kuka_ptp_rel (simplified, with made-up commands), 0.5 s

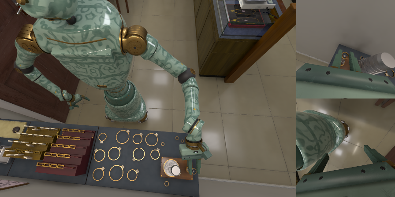R joints 6 55 -73 85 -138 31 0, 127 -320 546, -10 23 -97, 48 -84 -25, 110. L joints 21 55 0 97 60 -65 -146, 583 515 987, 80 12 -59, 14 -99 0, 22. Torso joints 328. Base. Camera 539 338 1650, -40 -6 -92, -6 100 -4

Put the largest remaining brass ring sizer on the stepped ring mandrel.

R: PTP_REL {A1 -0.02, A2 0.09, A3 0.04, A4 0.15, A5 -0.10, A6 0.05, A7 0.09}
L: PTP_REL {A1 -2.42, A2 -3.84, A3 -0.33, A4 -3.59, A5 -4.49, A6 6.15, A7 -4.27}
L: GRIP(16.7)
